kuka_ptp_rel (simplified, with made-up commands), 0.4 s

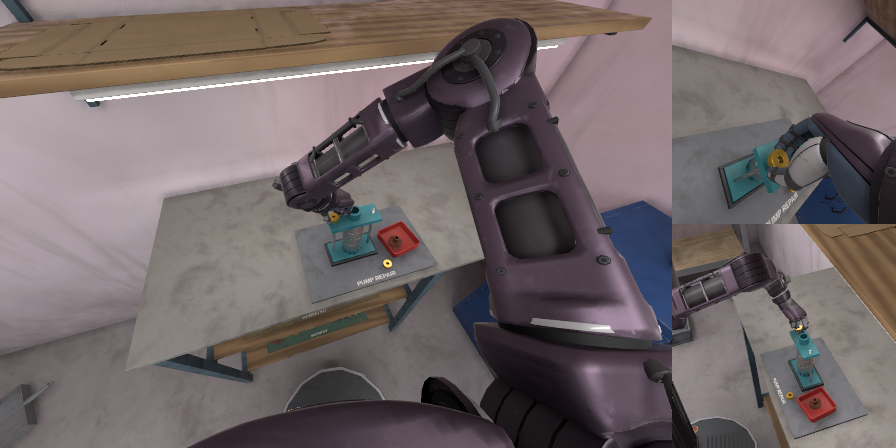R joints 114 8 -131 106 79 -77 143, 492 -49 1092, 0 0 -100, 69 -73 0, 20, tips 13 23 105, 20 55 106, 5 55 105, -9 35 47, -18 35 43. Torso joints 811. Base. Head -7 52. Camera 127 -11 1525, 62 -7 -78, -12 -99 0

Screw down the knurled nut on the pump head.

PTP_REL {A1 0.12, A2 0.70, A3 -0.16, A4 0.97, A5 -1.58, A6 0.95, A7 -1.19}
GRIP(25.1)
SET_thumb({thumb_x -1.5, thumb_y -16.4, thumb_z 4.3})
SET_index({index_x 1.8, index_y 12.7, index_z 2.9})
SET_middle({middle_x 0.3, middle_y 9.7, middle_z 3.0})
